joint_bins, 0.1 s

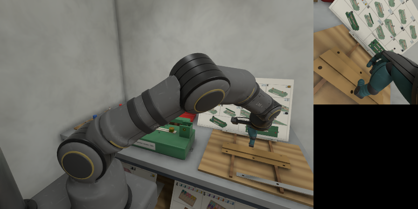R joints 72 52 40 77 -8 31 -42, 505 -350 67, -1 -1 -100, 100 -8 -1, 24, tips 13 14 90, 14 64 91, 6 37 63. Torso joints 558. Base. Camera -137 -264 437, 84 43 -34, 44 -90 -3

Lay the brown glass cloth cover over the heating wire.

128 128 128 128 128 128 128 74 128 128 128 128 128 128 128 128 128 128 128 128 128
